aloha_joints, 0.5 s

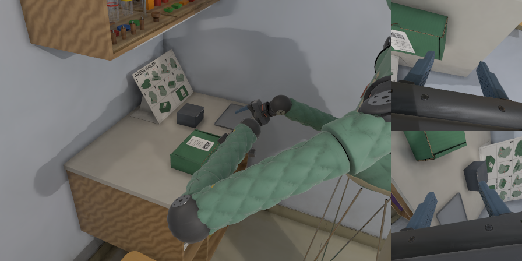R joints -6 28 -16 132 -1 -67 122, 635 -250 178, 82 1 -58, 58 0 82, 70. L joints 60 41 -92 129 21 -88 91, 620 68 177, 61 0 -79, 0 100 0, 70. Torso joints 852. Base. Camera 151 1107 1048, 39 -74 -55, -88 -48 1
[1.044, 0.709, -1.599, 2.249, 0.360, -1.532, 1.584, 0.64, -0.100, 0.495, -0.272, 2.308, -0.009, -1.175, 2.133, 0.64, 0.852, 0.000, 0.000, 0.000]

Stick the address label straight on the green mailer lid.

[1.044, 0.712, -1.599, 2.250, 0.361, -1.531, 1.583, 0.64, -0.102, 0.496, -0.271, 2.310, -0.008, -1.176, 2.133, 0.63, 0.852, 0.000, 0.000, 0.000]
